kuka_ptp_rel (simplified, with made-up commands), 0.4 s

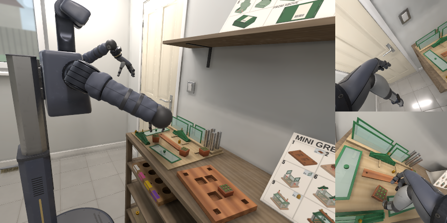R joints 60 34 -81 116 28 -103 102, 492 -126 89, 0 -1 -100, 89 -46 0, 37, tips 15 11 124, 15 82 125, 6 44 74, -10 40 66, -22 39 60. L joints 103 66 -69 125 82 -94 56, 457 260 388, 0 0 -100, -100 0 0, 96, tips 15 12 123, 21 -106 124, 4 -106 125, -13 -107 122, -28 -104 102. Torso joints 773. Base. Camera -79 -930 484, 60 75 -26, 79 -61 8

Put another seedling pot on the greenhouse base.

R: PTP_REL {A1 -0.19, A2 -2.15, A3 -0.58, A4 -1.59, A5 -0.54, A6 -0.46, A7 0.72}
R: GRIP(37.1)
L: PTP_REL {A1 -0.10, A2 0.18, A3 -0.01, A4 -0.11, A5 -0.01, A6 0.16, A7 -0.24}
